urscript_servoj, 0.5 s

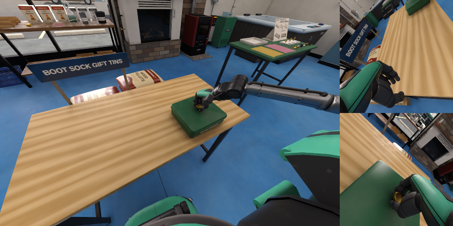R joints 78 92 -84 124 62 -44 32, 460 -337 88, 4 -2 -100, 98 19 3, 9, tips 16 35 123, 20 62 125, 3 57 125, -13 54 122, -28 55 109. L joints 14 97 -17 94 131 -59 -66, 447 436 131, 1 0 -100, -57 82 -1, 28, tips 15 -25 124, 21 -68 125, 4 -68 125, -13 -69 122, -27 -71 109. Torso joints 235. Base. Camera 137 -31 486, 62 -28 -73, -36 -93 5
servoj([1.3581, 1.6117, -1.4610, 2.1606, 1.0828, -0.7624, 0.5554]) # right
rq_move(231) # right
set_thumb([0.016, 0.035, 0.123]) # right
set_index([0.020, 0.062, 0.125]) # right
set_middle([0.003, 0.057, 0.125]) # right
set_ring([-0.013, 0.054, 0.122]) # right
set_little([-0.028, 0.055, 0.109]) # right
servoj([0.2523, 1.6948, -0.2993, 1.6405, 2.2791, -1.0370, -1.1542]) # left
rq_move(181) # left
set_thumb([0.015, -0.025, 0.124]) # left
set_index([0.021, -0.068, 0.125]) # left
set_middle([0.004, -0.068, 0.125]) # left
set_ring([-0.013, -0.069, 0.122]) # left
set_little([-0.027, -0.071, 0.109]) # left
set_torso([0.235])
set_base([0.000, 0.000, 0.0000])

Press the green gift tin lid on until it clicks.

servoj([1.3496, 1.6093, -1.4664, 2.1585, 1.0687, -0.7521, 0.5640]) # right
rq_move(214) # right
set_thumb([0.016, 0.032, 0.123]) # right
set_index([0.020, 0.065, 0.125]) # right
set_middle([0.003, 0.060, 0.125]) # right
set_ring([-0.013, 0.057, 0.122]) # right
set_little([-0.028, 0.059, 0.109]) # right
servoj([0.2521, 1.6948, -0.3003, 1.6408, 2.2794, -1.0362, -1.1547]) # left
rq_move(180) # left
set_index([0.021, -0.069, 0.125]) # left
set_little([-0.028, -0.071, 0.109]) # left
set_base([0.000, 0.000, 0.0004])
